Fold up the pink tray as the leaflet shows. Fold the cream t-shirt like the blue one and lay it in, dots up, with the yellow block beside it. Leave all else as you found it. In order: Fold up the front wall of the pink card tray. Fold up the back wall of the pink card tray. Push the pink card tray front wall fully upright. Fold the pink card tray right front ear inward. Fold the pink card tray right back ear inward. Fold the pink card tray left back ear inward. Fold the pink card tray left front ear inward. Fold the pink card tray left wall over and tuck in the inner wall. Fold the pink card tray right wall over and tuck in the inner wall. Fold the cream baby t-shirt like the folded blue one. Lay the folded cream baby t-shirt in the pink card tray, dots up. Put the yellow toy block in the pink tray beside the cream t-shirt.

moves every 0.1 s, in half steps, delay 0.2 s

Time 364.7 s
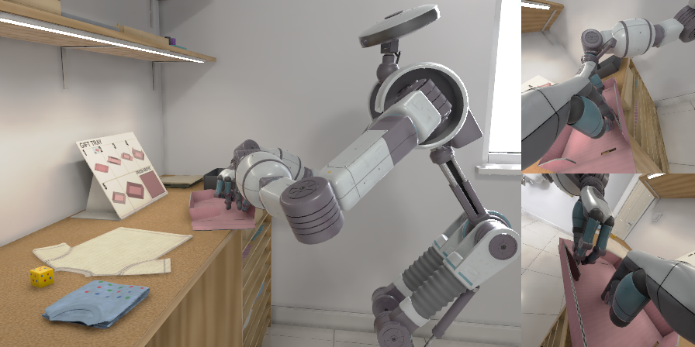C510 R467599663485596475450470418000t529554600i527550650m508554593e584598736 L484596641493596529522529407000t521450652i530435654m506437654e526561493

hold
hold
hold
hold
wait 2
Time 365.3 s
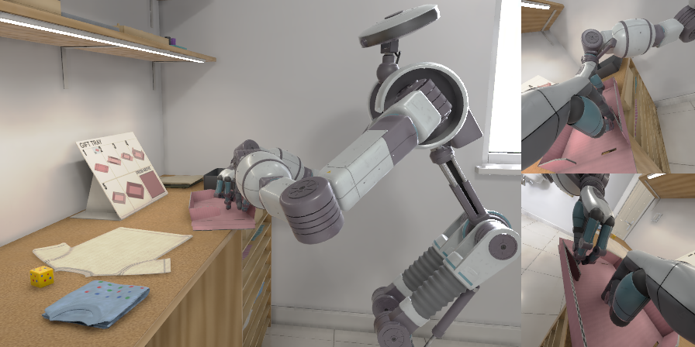C510 R467599663485596475450470419000t530555600i528550649m508554593e584598736 L484596641493596529522529407000t521450653i530435654m506437654e526561493

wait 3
Ri499498499 Lt501498499
L498498501
R498510504 L498484501
R498512504 L496468501
R498514504 L494448499
L494444492502500499500t501499500i500501500m500499500
R498516501 L493462467508506501500t500509502i500491502m499488502
